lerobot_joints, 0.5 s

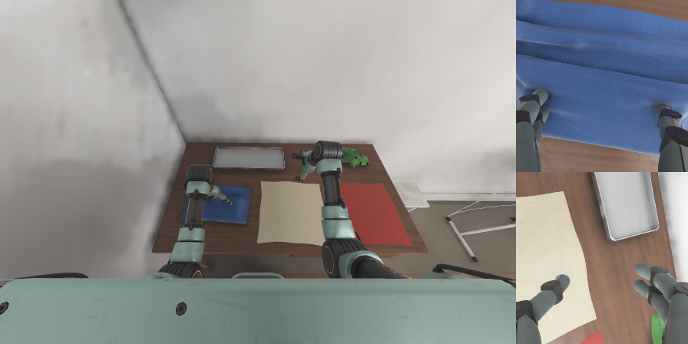R joints 17 -2 92 8 -87 12, 591 -173 926, 37 15 -91, 92 -22 34, 79, tips 0 -49 146, 12 47 147, -12 47 147. L joints 7 -7 93 -8 -100 94, 454 214 836, 0 0 -100, 8 -100 0, 126, tips 0 75 146, 12 -74 147, -12 -74 147. Torso joints 808. Base. Head 0 55. Camera 124 24 1561, 57 -1 -82, 0 -100 2
{"right_j1.pos": 17.3, "right_j2.pos": -1.8, "right_j3.pos": 91.9, "right_j4.pos": 7.9, "right_j5.pos": -86.8, "right_j6.pos": 12.3, "right_grip.pos": 63, "right_thumb_x.pos": 0.0, "right_thumb_y.pos": -48.7, "right_thumb_z.pos": 145.8, "right_index_x.pos": 11.5, "right_index_y.pos": 47.5, "right_index_z.pos": 146.5, "right_middle_x.pos": -11.5, "right_middle_y.pos": 47.4, "right_middle_z.pos": 146.8, "left_j1.pos": 6.8, "left_j2.pos": -7.1, "left_j3.pos": 93.4, "left_j4.pos": -8.2, "left_j5.pos": -100.1, "left_j6.pos": 94.2, "left_grip.pos": 100, "left_thumb_x.pos": 0.0, "left_thumb_y.pos": 75.2, "left_thumb_z.pos": 146.0, "left_index_x.pos": 11.5, "left_index_y.pos": -73.7, "left_index_z.pos": 146.6, "left_middle_x.pos": -11.5, "left_middle_y.pos": -74.3, "left_middle_z.pos": 146.8, "t1.pos": 807.5, "forward.pos": 0.0, "left.pos": 0.0, "turn_left.pos": 0.0, "pan.pos": 0.1, "tilt.pos": 54.9}

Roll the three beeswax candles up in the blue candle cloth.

{"right_j1.pos": 17.3, "right_j2.pos": -1.8, "right_j3.pos": 91.9, "right_j4.pos": 7.9, "right_j5.pos": -86.8, "right_j6.pos": 12.3, "right_grip.pos": 63, "right_thumb_x.pos": 0.0, "right_thumb_y.pos": -49.0, "right_thumb_z.pos": 145.8, "right_index_x.pos": 11.5, "right_index_y.pos": 48.4, "right_index_z.pos": 146.4, "right_middle_x.pos": -11.5, "right_middle_y.pos": 47.6, "right_middle_z.pos": 146.7, "left_j1.pos": 7.9, "left_j2.pos": -6.9, "left_j3.pos": 92.0, "left_j4.pos": -7.8, "left_j5.pos": -99.7, "left_j6.pos": 94.3, "left_grip.pos": 100, "left_thumb_x.pos": 0.0, "left_thumb_y.pos": 74.6, "left_thumb_z.pos": 145.3, "left_index_x.pos": 11.5, "left_index_y.pos": -73.9, "left_index_z.pos": 147.1, "left_middle_x.pos": -11.5, "left_middle_y.pos": -72.7, "left_middle_z.pos": 147.5, "t1.pos": 807.4, "forward.pos": 0.1, "left.pos": 0.1, "turn_left.pos": 0.0, "pan.pos": 0.1, "tilt.pos": 54.9}
